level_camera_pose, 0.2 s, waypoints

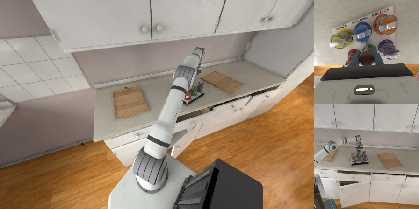R 292 502 768, 0 100 -1, 91 0 41, 37. Base. Head -55 46. Camera 655, 0 72 69, 100 0 0
R573625442500600499591500541037 B500500500 E500500

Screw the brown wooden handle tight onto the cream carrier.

R573625442500600499600500496026
